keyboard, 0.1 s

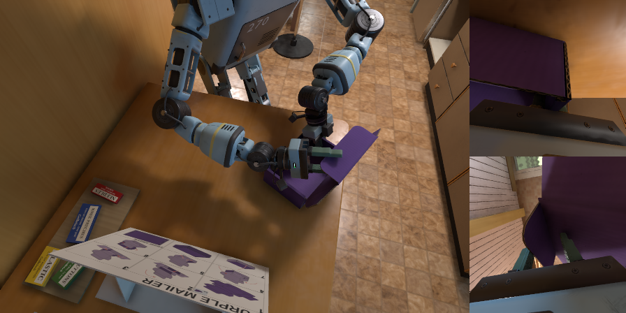R 272 582 389, 92 -28 -27, 23 95 -22, 49. L 315 763 560, 32 89 -31, 69 1 72, 9. Base. Camera 1544, 1 82 57, 100 -1 0

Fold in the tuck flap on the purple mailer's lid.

R> a6 r4 w2 i2 j2 L> x2
